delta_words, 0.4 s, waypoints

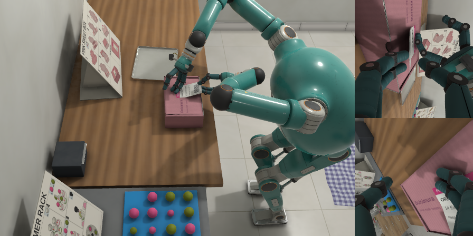R 6 1176 1239, -46 72 -52, 46 70 55, 70, tips 0 -44 145, 12 43 147, -12 43 147. L 145 1181 1264, -93 35 9, -34 -94 4, 16, tips 0 16 146, 12 -16 147, -12 -19 148. Base. Camera 2094, 2 74 67, 100 -3 0

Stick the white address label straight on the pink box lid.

R right 26 up 10 away 2 tipaway 0 open 3t500500500i500501500m500502500 L left 4 up 36 near 48 cw 1 tipright 12 open 23t500516500i500484500m500488499 B500500500
